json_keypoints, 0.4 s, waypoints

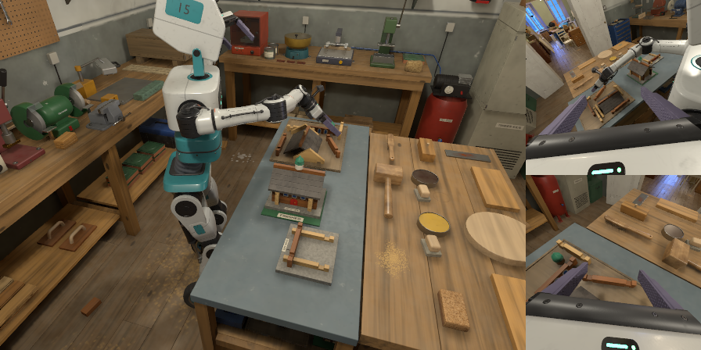R 675 73 136, 72 5 -70, 8 -100 1, 119. L 241 278 485, 60 -62 -51, -76 -63 -12, 128. Base. Camera 231 -1329 881, 6 81 -59, 100 -7 1
{"right": {"points": [589.6, 66.8, 219.3, 669.7, 142.6, 135.3, 681.0, 4.0, 136.0]}, "left": {"points": [169.7, 352.6, 546.1, 184.9, 231.0, 476.4, 298.0, 324.9, 494.5]}, "base": [0.0, 0.0, 0.000]}

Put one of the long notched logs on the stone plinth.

{"right": {"points": [594.6, 71.9, 180.9, 675.1, 147.6, 96.9, 685.7, 8.9, 97.4]}, "left": {"points": [169.8, 352.7, 546.0, 184.9, 230.9, 476.5, 298.0, 324.7, 494.5]}}
